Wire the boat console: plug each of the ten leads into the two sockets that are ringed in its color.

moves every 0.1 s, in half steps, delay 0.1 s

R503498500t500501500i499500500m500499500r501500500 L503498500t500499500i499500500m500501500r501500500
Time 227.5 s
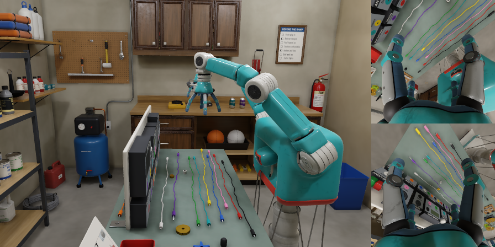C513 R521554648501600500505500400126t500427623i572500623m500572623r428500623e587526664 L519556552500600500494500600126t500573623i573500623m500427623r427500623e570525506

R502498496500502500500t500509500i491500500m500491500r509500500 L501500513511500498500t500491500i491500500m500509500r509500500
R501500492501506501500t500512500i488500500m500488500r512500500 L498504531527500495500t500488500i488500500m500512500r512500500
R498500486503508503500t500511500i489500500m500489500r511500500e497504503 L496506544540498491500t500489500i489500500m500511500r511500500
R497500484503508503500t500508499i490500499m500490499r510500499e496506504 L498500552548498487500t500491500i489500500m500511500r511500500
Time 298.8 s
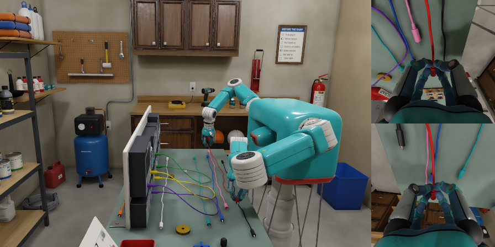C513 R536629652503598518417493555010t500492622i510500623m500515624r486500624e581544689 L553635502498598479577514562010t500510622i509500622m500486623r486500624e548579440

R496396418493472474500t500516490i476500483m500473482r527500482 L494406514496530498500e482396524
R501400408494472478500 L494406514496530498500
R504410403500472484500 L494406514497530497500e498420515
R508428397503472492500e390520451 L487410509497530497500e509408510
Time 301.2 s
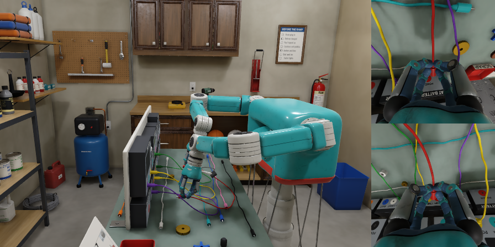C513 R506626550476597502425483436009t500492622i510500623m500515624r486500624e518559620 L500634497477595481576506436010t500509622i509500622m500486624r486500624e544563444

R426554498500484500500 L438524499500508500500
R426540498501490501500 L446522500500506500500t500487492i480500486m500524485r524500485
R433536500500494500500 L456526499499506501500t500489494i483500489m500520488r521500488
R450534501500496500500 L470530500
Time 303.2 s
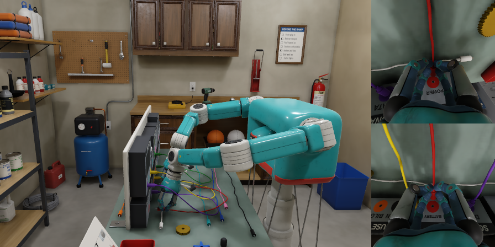C513 R480645549476597499434483427009t500492622i510500623m500515624r486500624e519573614 L480647496476596483571505429010t500510622i509500623m500486624r486500624e541574455

R482490500 L482496500
R484492500 L484496500
R486494499 L484496500500500500500
R486496499 L484494500
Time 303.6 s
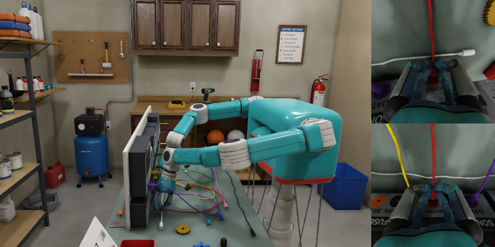C513 R476644549476597499433483428009t500492622i510500623m500515624r486500624e519572613 L476647496477596483571504429010t500510622i509500623m500486624r486500624e540574459

R486496499 L486494499
R484496500 L486492499
R482496500 L482490500t500487492i480500487m500523486r523500486
R479498500 L476492500t500485491i478500485m500525484r525500484
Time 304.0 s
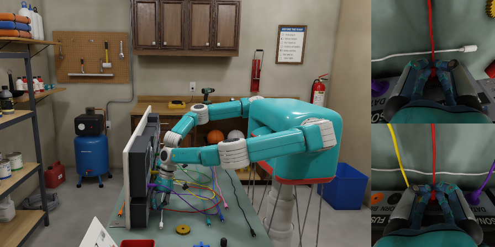C513 R473643549476597499433483428009t500492622i510500623m500515624r487500624e519573611 L473646496478596483571503429010t500510622i510500623m500486624r486500624e539575462

R476496500 L473492500t500484490i476500483m500527482r528500482
R477496501 L472492498
R476496500 L477494499
R476498500500500503500 L477494499t500484490
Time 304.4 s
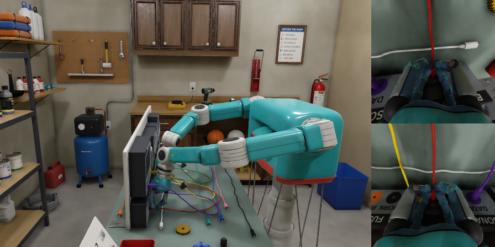C513 R472643549477597500433484428009t500492622i510500623m500515624r486500624e519574609 L472646496479596482571503430010t500510622i509500622m500486624r486500624e539575465

hold
hold
hold
hold
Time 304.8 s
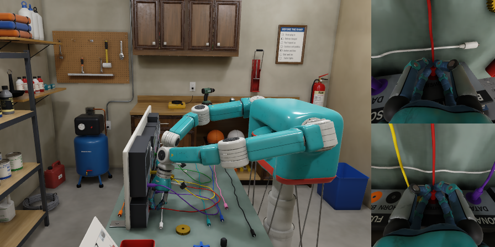C513 R472643549477597500433484427009t500492622i510500623m500515624r486500624e519574609 L472646496479596482571502430010t500510622i509500622m500486624r486500624e539576466

hold
R487498501 L487494498
R497496500 L497494500
R503496500 L503496500
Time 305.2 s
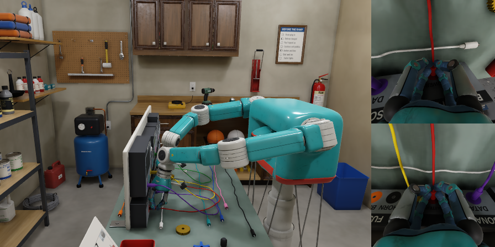C513 R472643549477597500433484427009t500492622i510500623m500515624r486500624e519574609 L472646496479596483571503430010t500510622i509500622m500486624r486500624e539575465

R506496500 L507496499
hold
hold
hold
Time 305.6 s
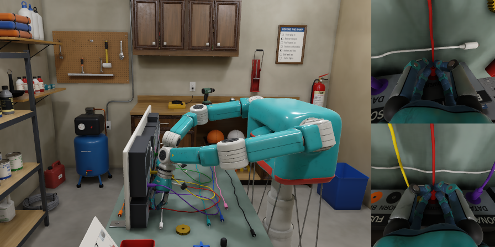C513 R472643549476597499433483428009t500492622i509500622m500515624r486500624e519573611 L472646496477596483571504429010t500509622i509500622m500486624r486500624e539575462

hold
R506496500
hold
hold
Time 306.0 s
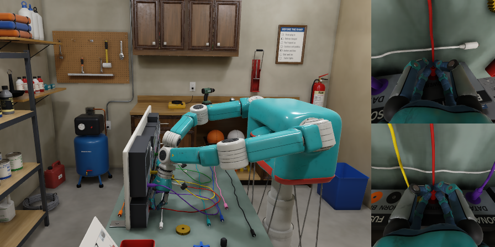C513 R472643549476597499433483428009t500493622i509500622m500515624r486500624e519573611 L472646496477596483571504429010t500509622i509500622m500486624r486500624e539575462

Rt500513492i479500486m500475484r525500484 L504496499t500487491i480500486m500525484r525500484
Rt500502497i492500494m500487492r513500492 L503496500t500497496i492500494m500512492r513500492
Rt500490500i507500499m500502498r497500498 Lt500508500i507500500m500497498r498500498
Rt500486501i513500501m500507499r491500499 Lt500512501i513500501m500492499r492500499
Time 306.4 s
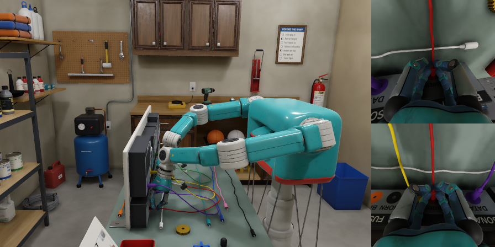C513 R472643549476597499433483428010t500492622i510500622m500515624r486500624e519573611 L472646496477596483571504429011t500510621i510500622m500486623r485500624e539575462

Rt500485501i514500501m500508499r490500499 Lt500513502i514500501m500491500r491500499
R503494500t500491501m500508500r491500500 L503494500m500492500r492500500
R503492500t500497501i504500501m500503501r496500501 L503494500t500503501i504500501m500496501r496500501
R504488499r500500501 L503492500m500499501r499500501e499490499
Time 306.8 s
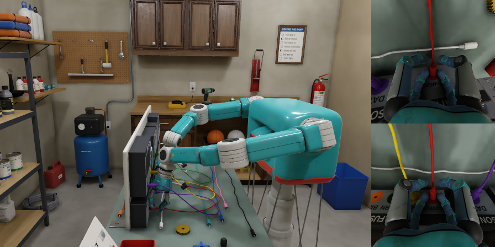C513 R472643549476597499433483428032t500477623i523500623m500522623r477500623e519573611 L472646496477596483571504429032t500523623i523500623m500478623r478500622e539575462

R511478501t500501500i499500500e497482505 L504484502t500499500
R523468501500502500500m500499500 L508478503i499500500m500501500r501500500
R541458501500506500500 L517474504500496500500
R561450502500512500500 L525468504500492500500
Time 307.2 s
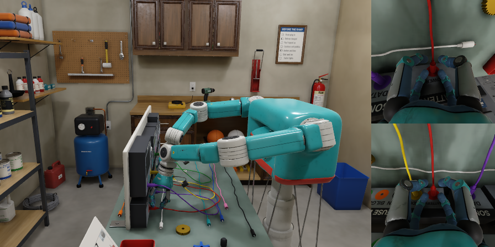C513 R476638549476597500432483428031t500478623i522500623m500522624r478500623e518570613 L473643497477596483571504430032t500523623i523500623m500477623r477500623e539572461

R574448517499518501500 L541460504501486501500
R577452533499524501500 L554454503504480502500
R567462561499532499500 L562452501504474502500
R552472585499538499500e512474577 L565454498503472500500
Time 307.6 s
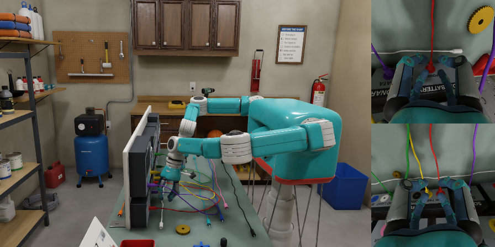C513 R492628555476597503422482440031t500478623i522500623m500522623r478500623e518563621 L483634497478596482579506439032t500523623i522500623m500478623r477500623e540567455

R538482606499540499500 L561460494503468500500
R531486617499542499500 L557470489504464502500
R528488619499544499500 L553482482504464502500e513486467
R528488619500546497500 L548488476504462502500
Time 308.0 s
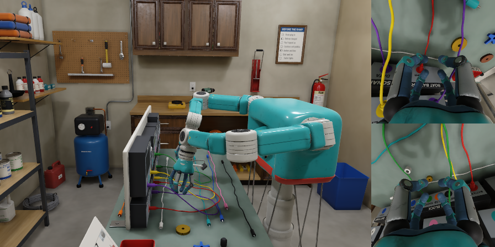C513 R499624579479597509407483467031t500478623i522500623m500522623r478500623e523559641 L496627496482596479592509461032t500523623i522500623m500478623r477500623e542563447

R528488619500544497500 L547490474504460502500
R528490619500544500500e561476587 L546494473504458502500
R528494622500544500500 L546494473505458503500
R528498622499544499500 L547494472505460503500
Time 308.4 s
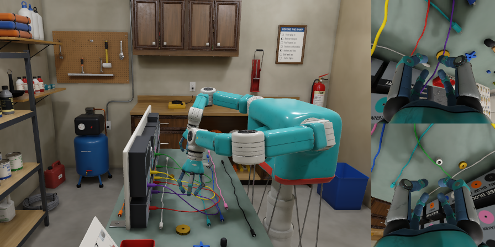C513 R505623605484597515401483501031t500478623i522500623m500522623r478500623e534555662 L506626490487597477599511491032t500523623i522500623m500478623r477500623e546561440

R528502619499544499500 L544498474504460502500
R527506618499544499500 L540506475504460502500
R524512612500542500500 L534518478505460503500
R525520604500540500500 L531528481505460503500
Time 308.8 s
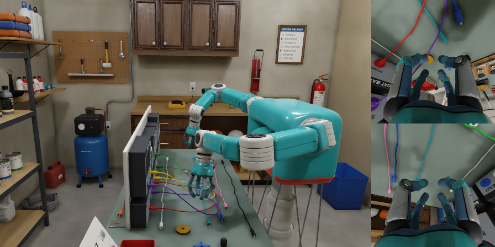C513 R511624632491598518407485534031t500478623i522500623m500522623r478500623e552551678 L515627484492597478597513522032t500523623i522500623m500478623r477500623e550562433

R522532588500536500500 L529534482504460502500
R517542573500532500500 L528536483504460502500e515520481
R512548556499528499500 L525536486504464502500e515518481
R509546540499524499500 L522530489504470502500e512516487
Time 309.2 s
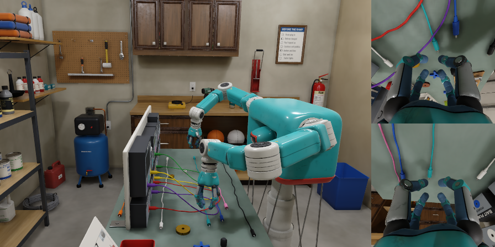C513 R515632650496598520419485557031t500478623i522500623m500522623r478500623e564550685 L522635480496598479585514550032t500523623i522500623m500478623r477500623e554567428

R507534526500516500500 L516520491503478500500e511514488
R505516514501508501500 L509510495501488501500
R504506507 L504504496501494501500
hold
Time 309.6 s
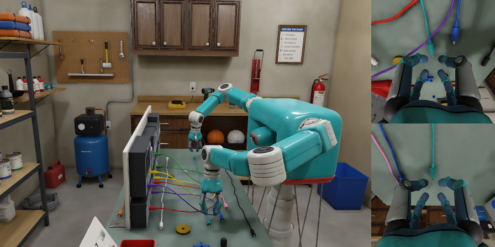C513 R516639655499598520426485566031t500478623i522500623m500522623r478500623e565552686 L525639479498598481577514562032t500523623i522500623m500478623r477500623e556570426

hold
hold
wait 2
R500498500
R499498499
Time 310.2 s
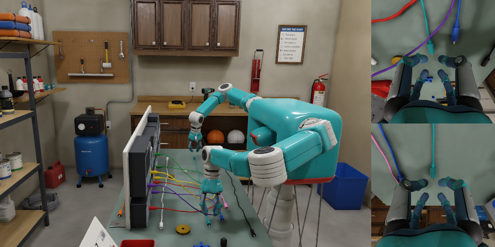C513 R516639655499598520426485565031t500478623i522500623m500522623r478500623e566552686 L525639479498598481577514563032t500523623i522500623m500478623r477500623e556570426

R499498499
hold
hold
R501500499 L500500500500494500500
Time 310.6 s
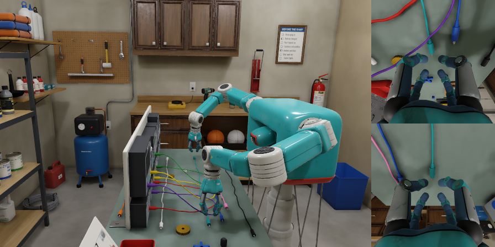C513 R516639655499598520426485565031t500478623i522500623m500522623r478500623e565552686 L525639479498598481577514563032t500523623i522500623m500478623r477500623e556570426

R502504493 L497504497500486500500
R502510487499502499500 L498510494499482501500
R502516485 L498518494499482501500
R503520482 L499528496500488500500
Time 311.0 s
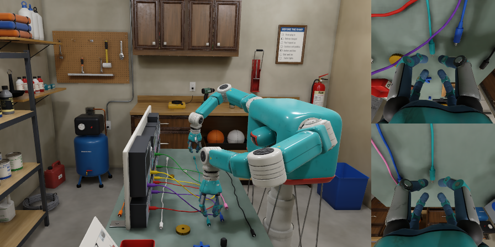C513 R516640654499598520426486566031t500478623i522500623m500522623r478500623e564553685 L524641478500598480571514569032t500523623i522500623m500478623r477500623e556571426

R503520482 L500534500
R502518485 L501536501
R502520490 L501532499
R502520493 L501520501
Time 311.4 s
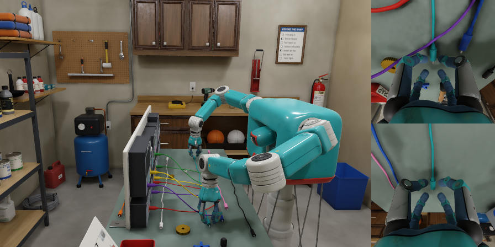C513 R516645650500598520426486566031t500478623i522500623m500522623r478500623e561556684 L524648478501598480567514573032t500523623i522500623m500478623r477500623e556576427

R503518497e490506495 L501508507
R501516499 L500500516
R500512500 L501500523
R500510500 L501500528
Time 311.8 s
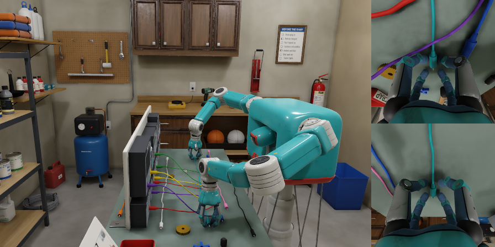C513 R516650649499598520426486566031t500478623i522500623m500522623r478500623e558558683 L524651479501598480567514573031t500522623i522500623m500478623r477500623e555578428

R500506500 L500500530i501500500
R503502500 L500500521
R503502500 L502500514t500502501
R501502501 L501500507
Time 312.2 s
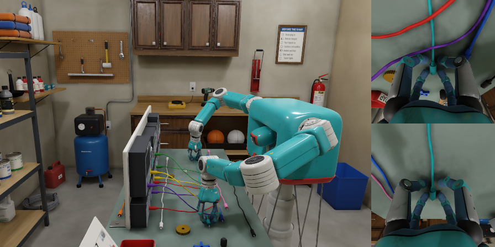C513 R516651649499598520426486566030t500478623i522500623m500522623r478500623e558559683 L523651485501598480567514572029t500521622i521500623m500478623r477500623e553580432

Rt500499501 Lt500503502i502500501
hold
Lt500504502
Rt500498501i501500501 Li502500501
Lt500505501
hold
Lt500505501
Rt500502501i497500501m500495500r505500500 Lt500498501i497500500m500504500r504500500
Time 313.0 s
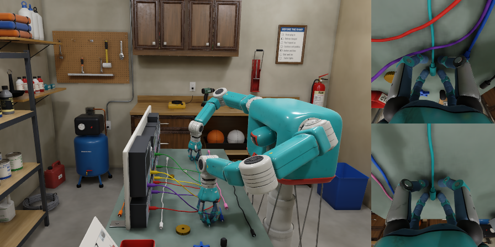C513 R516651649499598519426487566030t500479623i522500623m500522623r478500623e558559683 L523651485501598480567514573030t500522623i522500623m500478623r477500623e552580433

R501500501t500504501i495500501m500494500r506500500 L501500501t500496501i495500500m500505500r505500500
Rt500504500i495500500 Lm500505500r505500500
Rt500505500i494500500m500494500r506500500 L500500500t500495500i495500500m500505500r505500500
R504500502t500505500i494500500m500494500r506500500 L500500500t500494500i495500500m500505500r505500500
Rt500505500i494500500m500494500r502500500 Li495500500m500505500r505500500
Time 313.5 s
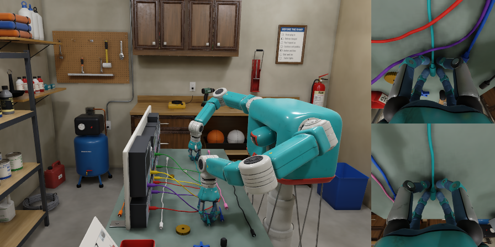C513 R516651649499598519426486566020t500483623i517500623m500517624r483500624e558559683 L523651486501598481567514573021t500517623i517500623m500482623r482500623e552580433

R503500500t500505500i494500499m500499499r500500499 Lt500495500i495500500m500501500
Rt500505500i494500500r500500499 Lt500495500i494500500r500500499
R503502500t500505500i494500500 L501500501t500494500i494500500
Rt500501499i498500499m500497499r503500499 L500502500t500498499i498500499m500503499r503500499
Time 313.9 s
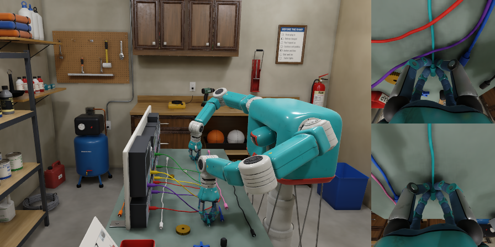C513 R517652649499598520426486566014t500489623i511500624m500516624r484500624e558559683 L523651486501598480567514573014t500512624i512500624m500484624r484500624e552580433

R501502501t500508495i489500493m500486494r513500494 Lt500492495i488500493m500514494r514500494
Rt500509495i487500492m500484493r515500493 Lt500485490i479500486m500524487r524500488
Rt500510495i486500492m500484493r515500493 L501500499t500481488i473500482m500529482r528500483
R501494499t500510495i486500492m500484492r516500492 L501496501i474500482
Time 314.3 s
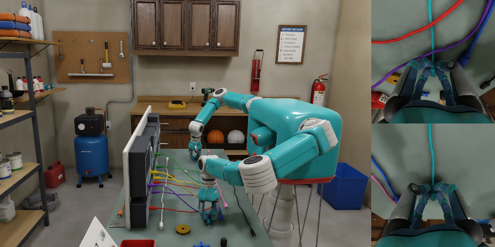C513 R517652649499598520426486566011t500490623i509500623m500514623r485500623e558560683 L523652486501598480567514573011t500510623i510500623m500485623r486500623e552580433

R500486494t500510494i484500491m500482491r517500491 L498490504r528500482
R501468489500498500500t500511494i483500490m500481490r518500490 L497478508500502500500t500485491i479500486m500524485r524500485
R506448486500494500500t500512493i482500489m500480489r519500489 L499468511500504500500
R519426486500488500500t500513493m500479488r521500489 L506454513500508500500e491474505
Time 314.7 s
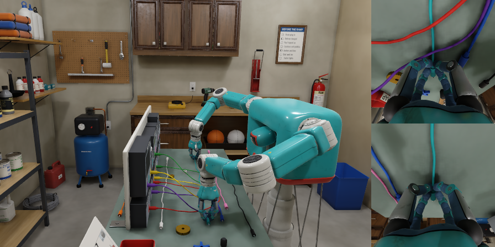C513 R517649647500598520426486566010t500491623i509500623m500514624r485500623e558558683 L523650487501598480568514572009t500508623i509500623m500485624r486500624e552579434

R533410486500482500500t500513492i480500487m500477487r522500488 L513442512499514501500e493462498
R543394486499476499500t500514492i479500487m500476486r523500487 L528432510499520501500
R551386485498472494500t500515491i478500485m500475485r524500485 L539426508500526500500
R548382482498472489500t500515490i477500484m500474483r525500484 L541420501499532501500
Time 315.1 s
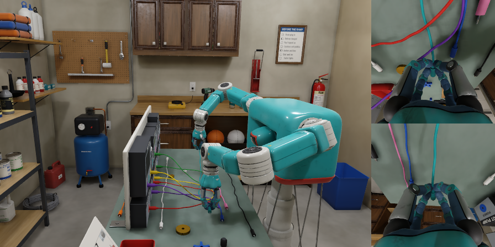C513 R523630644497598519418487555009t500491623i508500623m500514624r485500624e567548686 L526638490498598480575515565009t500509623i509500623m500485624r486500624e550572434

R544380477495470483500t500516490i476500483m500473482r526500483 L540416500499534501500
R539382471493470480500t500517489i476500482m500472481r527500482 L536414498499534499500
R535386467494470481500 L532412493497534500500
R524406449495470486500 L527412492499532501500
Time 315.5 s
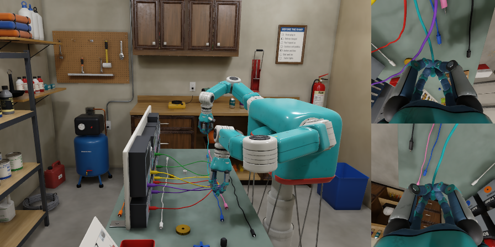C513 R532604639503599516406498535009t500492622i508500623m500514624r485500624e576540686 L534620490493598480589515544009t500509623i509500623m500485624r486500624e552561430

R514428429499472490500 L526410490500532500500
R501454405503472497500e405486456 L523412490499534499500
R491474385502470506500e385486436 L522416494497534500500
R488484375501470513500 L509424508499534501500
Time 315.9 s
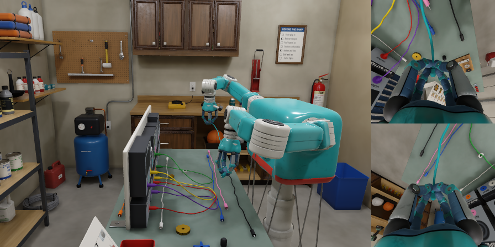C513 R536588625507598517401504513009t500492622i508500622m500514624r485500624e563537681 L539601488487598482597516520009t500509623i509500623m500485624r486500624e556549426

R486490373499470517500 L494436521499532501500
R486492373497470521500 L474452540500532500500e485468532
R488492372494470521500 L457468554500534500500e479462543
R486492373495470515500 L449486554499534501500e473480545
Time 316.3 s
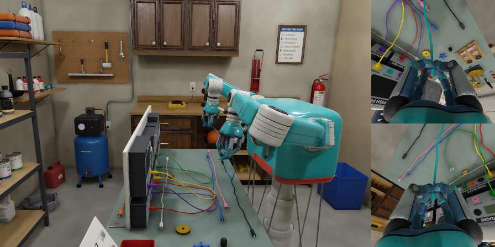C513 R532586597490598517401492490009t500492622i508500622m500514624r485500624e539535660 L537587493482597485598517495009t500509623i509500623m500485624r486500624e556541429

R486490373495470510500 L442500546499534501500
R486490373497470505500 L437522529499534501500
R485494374500470503500 L435540515500532503500
R477502387500470503500 L435550505500534503500
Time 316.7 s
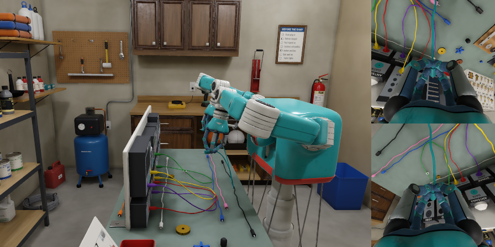C513 R529584569479597510407483468009t500492622i508500622m500514624r485500624e526533634 L524588502479597489594517469009t500509623i509500623m500486624r486500624e550540437

R469514407499472501500 L435554499499534501500i478500485m500525484r525500484
R450536437500470500500e487528452 L434554497499532501500t500484490i477500484m500526483r526500483
R431556462501470501500e487538479 L432550499500528503500t500483489i476500483m500527482r527500482
R417566482500472503500 L432538499500524503500e490538509
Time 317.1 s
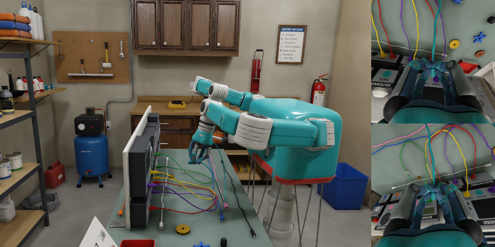C513 R521588548477597506416483448009t500492622i508500622m500514624r485500624e522536616 L509600502476597494583517447009t500509623i509500623m500486624r486500624e548550438

R410570495499474501500i476500483 L432528499500518500500
R406562503500478500500 L435522499500514500500
R408548502501482501500 L438520499500510503500
R416540499501486501500 L448524498500506503500
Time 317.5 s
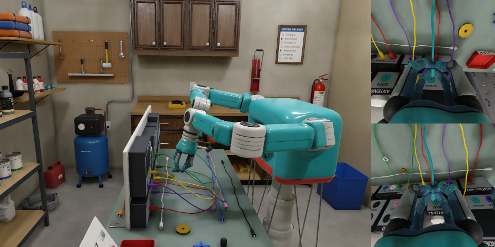C513 R501604545476597501428483433009t500492622i508500622m500514624r485500624e519547616 L494608502476597498574517435009t500508623i509500623m500486624r486500624e545556442

R429536499500492500500 L462528499500504500500
R448536501499496501500 L473528500500504500500
R466534501 L482526500
R482524500 L492518499
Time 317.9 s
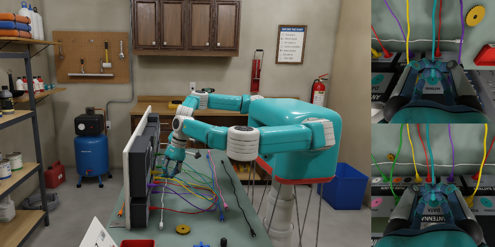C513 R485613544476597499433483428009t500492622i508500622m500514624r485500624e518554614 L484614502475597499571517432009t500508623i509500623m500486624r486500624e543561446

R492514499 L497510500
R499506499500498500500
L501498501
hold
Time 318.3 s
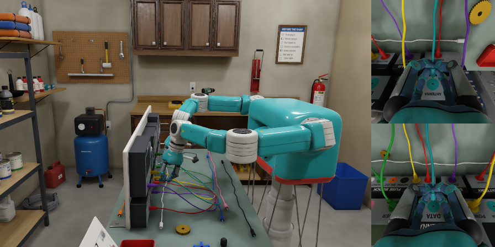C513 R482617544475597499434482427009t500492622i508500622m500514624r485500624e518557613 L482618501475597499571518432009t500508623i509500623m500486624r486500624e542563447

hold
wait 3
R499496501 L497496500
R493496501 L494496500
R487494501500502500500 L487494501
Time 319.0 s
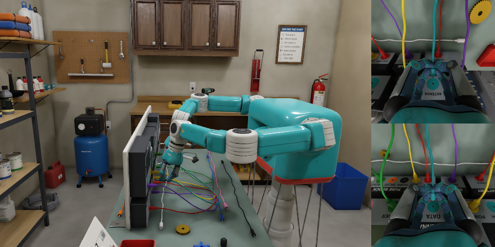C513 R482617544475597499434482427009t500492622i508500622m500514624r485500624e518557613 L482618501475597499571518432009t500508623i509500623m500486624r486500624e542563447

R483492499 L482492500500500497500
R482492500 L480492499
R484494500 L482492500
R486496499 L484494500
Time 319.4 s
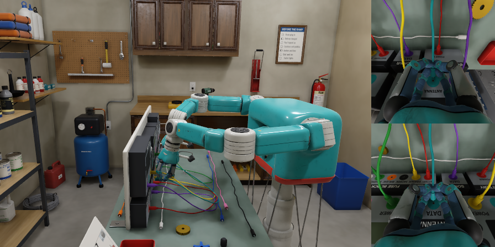C513 R478617544476597499433483428009t500492622i508500622m500514624r485500624e518557611 L478617501477597499571517432009t500508623i509500623m500486624r486500624e541562450

R487496498500502503500 L486496499
R486496499 L486496499
R486496502500500500500 L486496499
R483498502e499496490 L482494500
